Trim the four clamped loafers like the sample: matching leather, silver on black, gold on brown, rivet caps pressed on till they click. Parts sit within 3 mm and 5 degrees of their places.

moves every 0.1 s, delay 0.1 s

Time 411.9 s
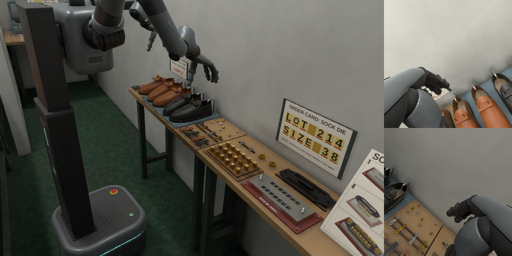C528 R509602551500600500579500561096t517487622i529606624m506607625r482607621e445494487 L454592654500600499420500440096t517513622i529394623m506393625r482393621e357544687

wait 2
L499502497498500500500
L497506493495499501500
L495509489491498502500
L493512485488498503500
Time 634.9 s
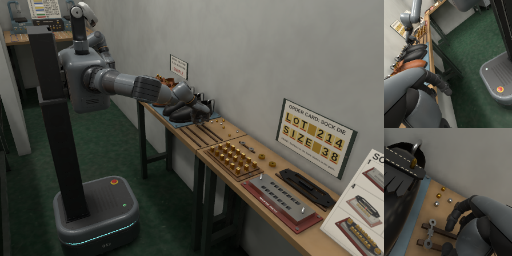C528 R513670586500600502598500519008t518529607i525563608m506544575r487540566e460593498 L365650710501600500437501577045t517496624i527412625m506456575r487460566e290629676

R497500501500518502500i500501501r500500501
R497500500500518502500
R497500500500518502500e509502511
R497500501501518502500
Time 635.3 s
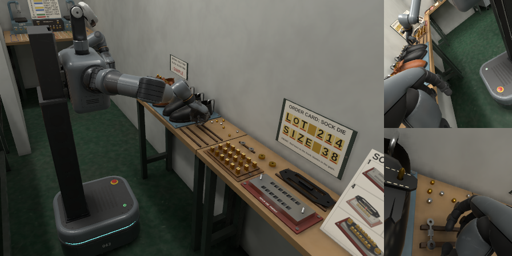C528 R512670586497600503600503492008t517529608i525564609m506544575r487540567e464594502 L365650710501600500437501577045t517496624i527412625m506456575r487460566e290629676

R497500501501518502500
R497500500501518501500
R497500500501518501500
R498500500501518502500
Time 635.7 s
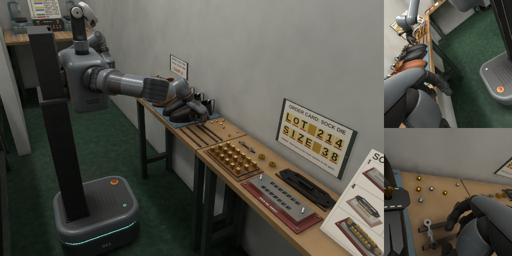C528 R511670586496600506595505469008t517529608i525564609m506544575r487540567e466595505 L365650710501600500437501577045t517496624i527412625m506456575r487460566e290629676

R498500500501518502500e508500513
R497500500501518501500
R497500500501518501500
R497501500502518501500
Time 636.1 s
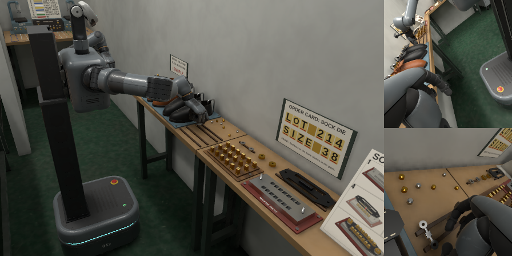C528 R509670586496599509581509441008t517529608i525564609m506544575r487540567e470597511 L365650710501600500437501577045t517496624i527412625m506456575r487460566e290629676

R497500501502518501500
R496500500501518501500
R497500500501518501500
R497500501502518501500
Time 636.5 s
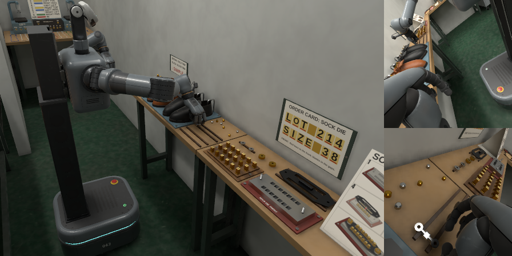C528 R508670587497599513562512422008t517529608i525564609m506544575r487540567e472598514 L365650710501600500437501577045t517496624i527412625m506456575r487460566e290629676

R496500500502518500500
R496500500502518500500
R496501500502516500500e502499505
R497500501501510500500 Le500503500
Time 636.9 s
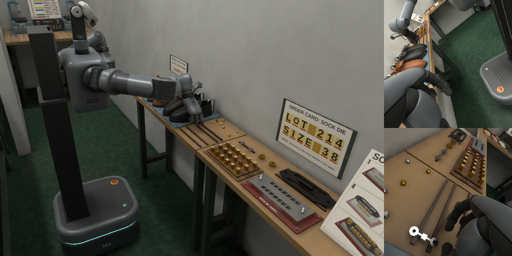C528 R506671587501599517539515409008t517529608i525564609m506544575r487540567e473599517 L365650710501600500437501577045t517496624i527412625m506456575r487460566e290629676

R499499500
hold
R500502499500500501500
hold
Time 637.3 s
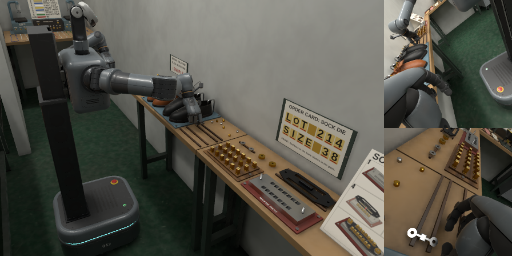C528 R506670587501599517536515408008t517529608i525564609m506544575r487540567e473598517 L365650710501600500437501577045t517496624i527412625m506456575r487460566e290629676

hold
R504501504
R508503506
R512504508
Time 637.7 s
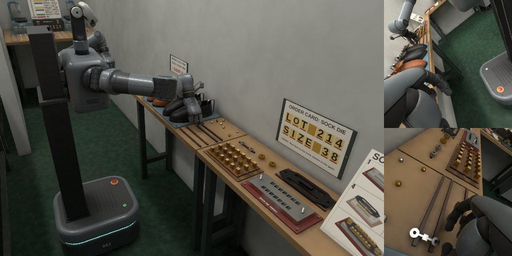C528 R507671588501599517536515408008t517529608i525564609m506544575r487540567e474599518 L365650710501600500437501577045t517496624i527412625m506456575r487460566e290629676

R512505508
R510507507
R507509505
R504509502
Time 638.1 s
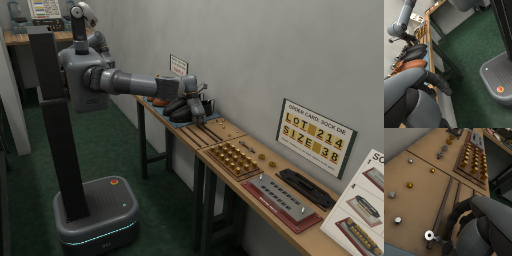C528 R512674591501599516536515408008t517529608i525564609m506544575r487540567e475601523 L365650710501600500437501577045t517496624i527412625m506456575r487460566e290629676

R502508501
hold
R500501500500501500500
hold
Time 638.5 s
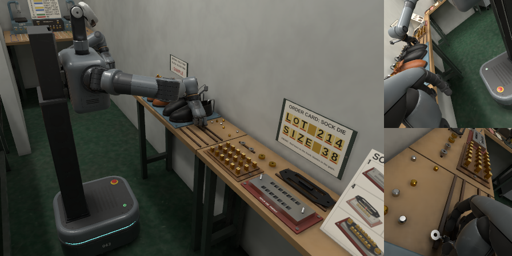C528 R513676592501599517535515408008t517529608i525564609m506544575r487540567e476602524 L365650710501600500437501577045t517496624i527412625m506456575r487460566e290629676

hold
Rt500505500i500495500
hold
Ri500495500
Rt500502500i500495500
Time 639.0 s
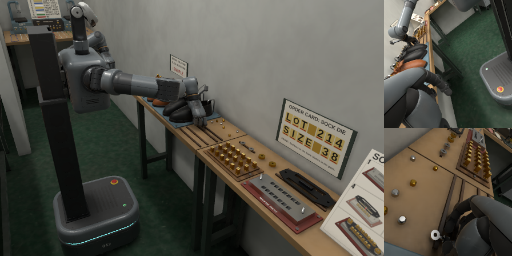C528 R513676592501599517535515408002t517533608i525560609m506544575r487540567e476602524 L365650710501600500437501577045t517496624i527412625m506456575r487460566e290629676

Rt500499500i500495500
Rt500496500i500495500
Rt500500499i500499499
Rt500504498i500499498m500500498r500500498
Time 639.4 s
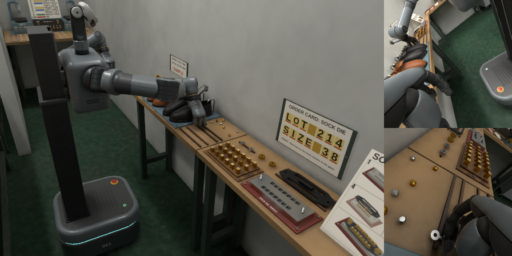C528 R513676592501599517535515408001t517531608i525554609m506544575r487540567e476602524 L365650710501600500437501577045t517496624i527412625m506456575r487460566e290629676

Rt501506498i500497498m500500497r500500497
hold
Rm500500497r500500497
Rm500500497r500500497
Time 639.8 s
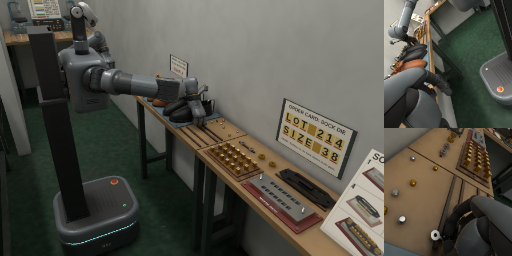C528 R513676592501599517535515408000t517533607i525555609m506544572r487540564e476602524 L365650710501600500437501577045t517496624i527412625m506456575r487460566e290629676

Rm500500497r500500497
R500496500m500500497r500500497
R500489500
R500482500500496499500m500500497r500501498
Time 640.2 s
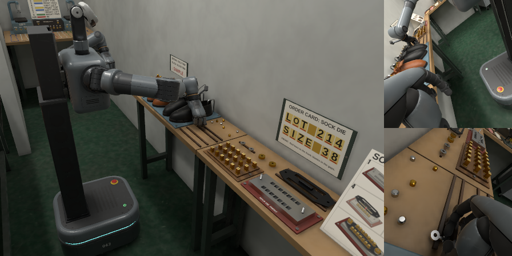C528 R513675592501599516535515408000t517533607i525555609m506544568r487540560e476602524 L365650710501600500437501577045t517496624i527412625m506456575r487460566e290629676

R500478500500490499500
R500477501499486500500
R500479501499483500500
R500481501499482499500
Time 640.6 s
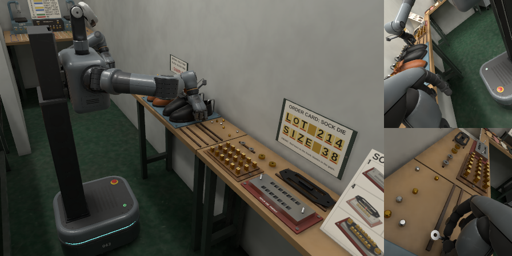C528 R512666592499599516549514414000t517533607i525555609m506544566r487541559e474597520 L365650710501600500437501577045t517496624i527412625m506456575r487460566e290629676

R500482501499482499500
R500483502499482499500
R500484503499482499500
R501484503499482498500
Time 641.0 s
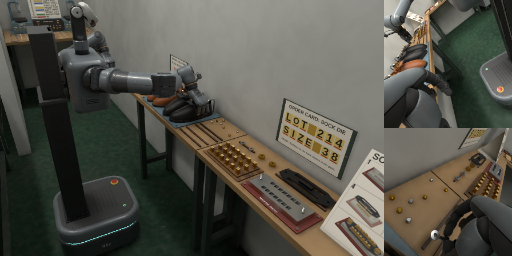C528 R512659592497599514569512428000t517533607i525555609m506544566r487541559e472594516 L365650710501600500437501577045t517496624i527412625m506456575r487460566e290629676

R501485503500482498500
R500485504500482499500
R500485505499483499500
R500486506500483498500
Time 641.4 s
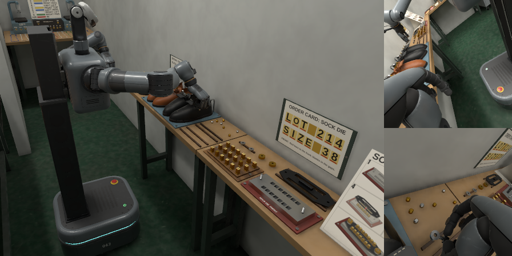C528 R512652594496599512587509452000t517533607i525555609m506544566r487541559e469591511 L365650710501600500437501577045t517496624i527412625m506456575r487460566e290629676

R500487507500482498500
R500487507500482499500e494492493
R501488509500482499500e495492494
R501490511500482498500
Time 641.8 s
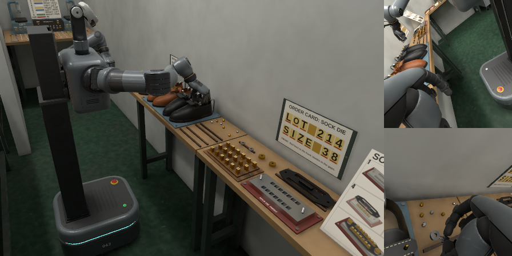C528 R513646597495599510597507477000t517533607i525555609m506544566r487541559e467588509 L365650710501600500437501577045t517496624i527412625m506456575r487460566e290629676

R500491514501482498500
R500493515501482499500
R500494515501482499500
R501496516501482499500
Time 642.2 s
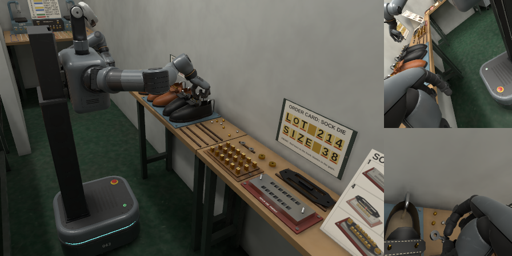C528 R513642603495599509600505504000t517533607i525555609m506544566r487541559e467588508 L365650710501600500437501577045t517496624i527412625m506456575r487460566e290629676

R501498518501483498500
R500503515501484498500
R500509509501486499500
R500510503501490499500
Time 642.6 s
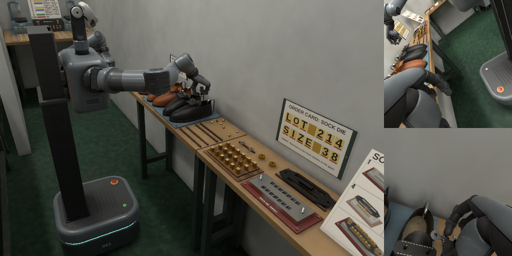C528 R513643610495600508596502529000t517533607i525555609m506544566r487541559e468589509 L365650710501600500437501577045t517496624i527412625m506456575r487460566e290629676

hold
R500501499500499500500
hold
hold
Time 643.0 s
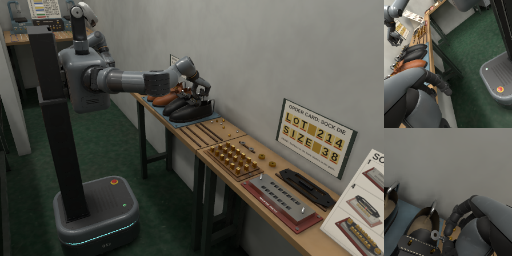C528 R513645610495600508593502536000t517533607i525555609m506544566r487541559e467590508 L365650710501600500437501577045t517496624i527412625m506456575r487460566e290629676

R496501503499500501500
R491503507499500503500
R488504509498500504500
R488505509498500504500
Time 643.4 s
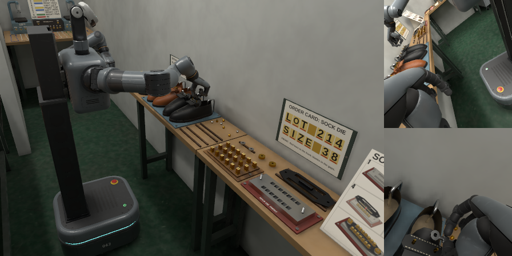C528 R510646612492599507593505536000t517533607i525555609m506544566r487541559e469590510 L365650710501600500437501577045t517496624i527412625m506456575r487460566e290629676

R490505507e504498509
R493505505499500501500
R496503502
hold
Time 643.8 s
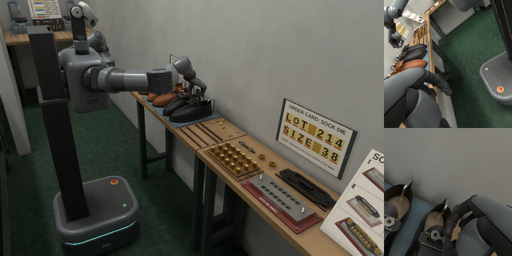C528 R506648615489599505593508536000t517533607i525555609m506544566r487541559e470590513 L365650710501600500437501577045t517496624i527412625m506456575r487460566e290629676

hold
hold
R500501500
R501502500
R501504500
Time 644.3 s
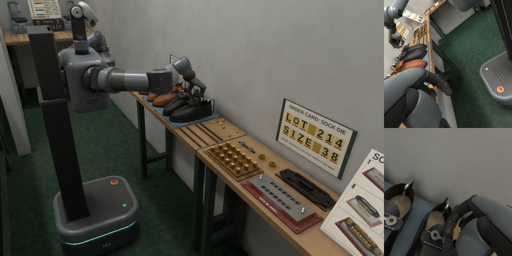C528 R506648615489599505593508536000t517533607i525555609m506544566r487541559e470590513 L365650710501600500437501577045t517496624i527412625m506456575r487460566e290629676

R500504500500501500500
R500504500
R500505500
R500505500t501504499i500495497m500501499r500501499
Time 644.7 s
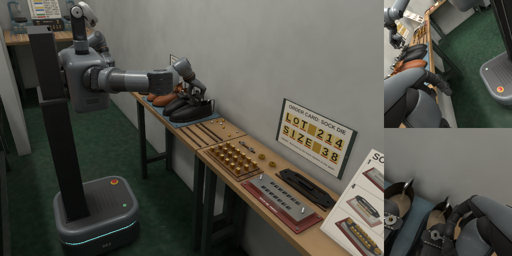C528 R506650615489599505593508535000t517533607i525555609m506544566r487541559e470591513 L365650710501600500437501577045t517496624i527412625m506456575r487460566e290629676

R500505500
R500504500
hold
hold
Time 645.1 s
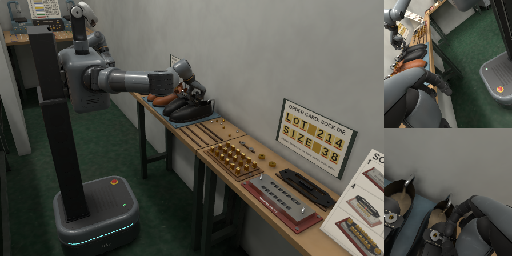C528 R506652615489599505593508535001t517533608i525555609m506545565r487542558e471592513 L365650710501600500437501577045t517496624i527412625m506456575r487460566e290629676

hold
Rt500502499i500498498
Rt500499500i500499500
Ri500501500
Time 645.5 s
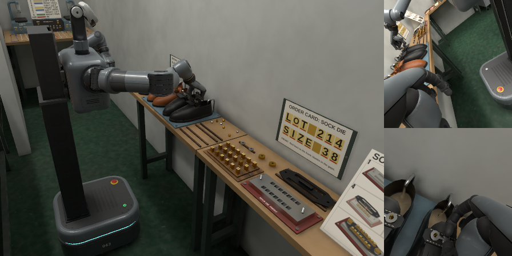C528 R506652615489599505593508535001t517532608i525555609m506545565r487542558e471592513 L365650710501600500437501577045t517496624i527412625m506456575r487460566e290629676

Rt500498500i500502500
Rt500497500i500504500m500500501
Rt500493500i501510500m500499505r500499504
Rt500495500i501509500m500500506r500499505
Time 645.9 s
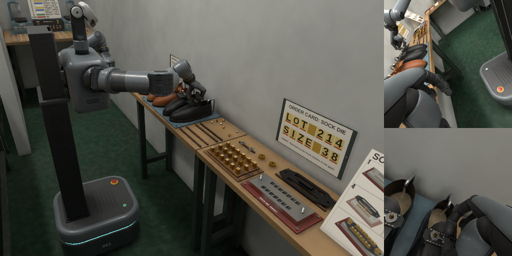C528 R506652615489599505593508535007t517529608i525560609m506545567r487542559e471592513 L365650710501600500437501577045t517496624i527412625m506456575r487460566e290629676

Rm500500506r500499505
Rm500500505r500499505
hold
hold
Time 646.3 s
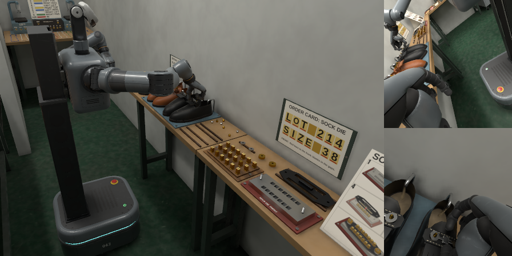C528 R506652615489599505593508535013t517526608i526566609m506544574r487540565e471592513 L365650710501600500437501577045t517496624i527412625m506456575r487460566e290629676

Rm500500501r500500501
R500496500t500501500r500500501
R500488500
R503482497
R508479493500499500500
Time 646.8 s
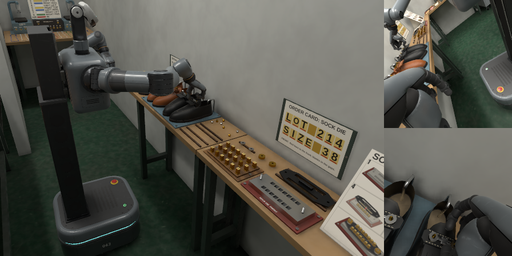C528 R506649615489599505593508535012t517527608i526566609m506544575r487540567e470590513 L365650710501600500437501577045t517496624i527412625m506456575r487460566e290629676

R518488486499499499500
R527506478499498498500
R533520474499498497500
R535524472499498497500
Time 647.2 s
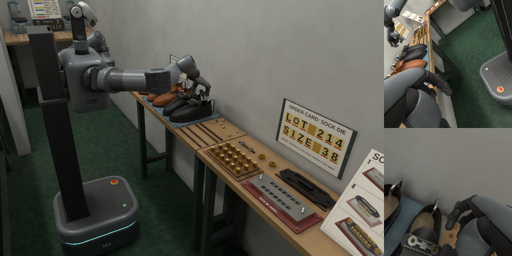C528 R515647608491600504593507537012t517527608i526566609m506544575r487540567e468590508 L365650710501600500437501577045t517496624i527412625m506456575r487460566e290629676

R535525471499498497500
R535525471499498497500e496504493
R534524472499498496500
R533522474499498496500
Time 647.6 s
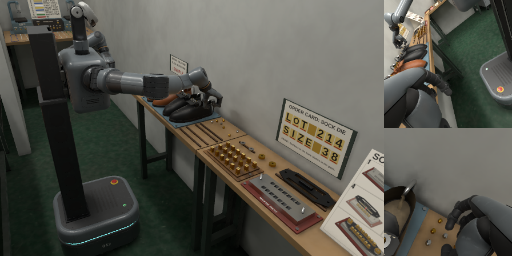C528 R531658596495600502592504540012t517527608i526566609m506544575r487540567e466593506 L365650710501600500437501577045t517496624i527412625m506456575r487460566e290629676

R528522477499498497500
R522521482
R514520488500499498500
R507517494
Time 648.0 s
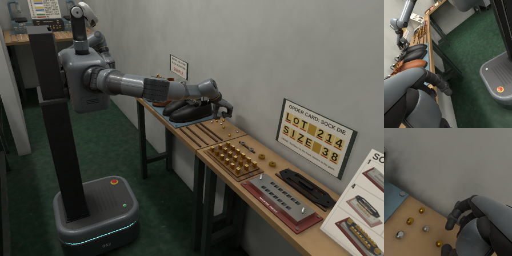C528 R543667587499600501591501542012t517527608i526566609m506544575r487540567e467597506 L365650710501600500437501577045t517496624i527412625m506456575r487460566e290629676

R502512498
R500505500
hold
hold
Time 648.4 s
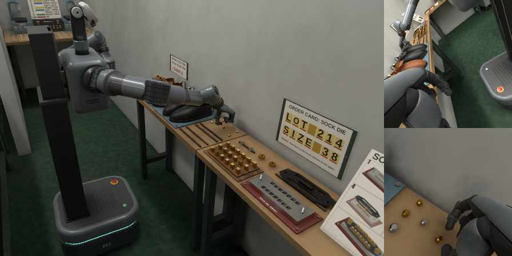C528 R544672586500600501591500542012t517527608i526566609m506544575r487540567e467598506 L365650710501600500437501577045t517496624i527412625m506456575r487460566e290629676

hold
R502504501499500500500
R504508503
R504511503
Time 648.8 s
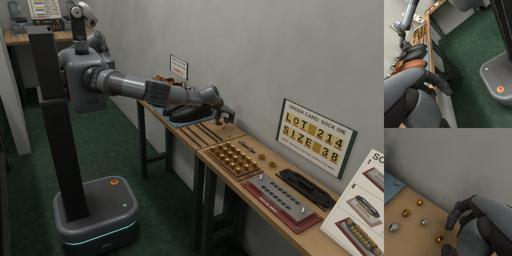C528 R544673586500600500591500542012t517527608i526566609m506544575r487540567e467599506 L365650710501600500437501577045t517496624i527412625m506456575r487460566e290629676

R503511501
R501510501
R501507500
hold
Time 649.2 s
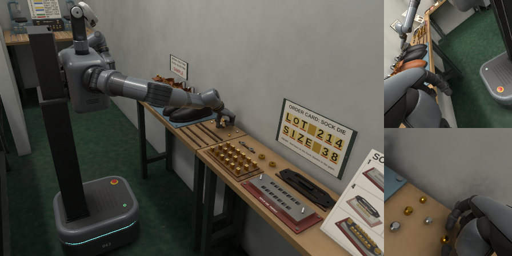C528 R545677587500600500591500542012t517527608i526566609m506544575r487540567e469602508 L365650710501600500437501577045t517496624i527412625m506456575r487460566e290629676

R500501500
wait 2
Rt500502500i500497500
Rt500505500i500495500
hold
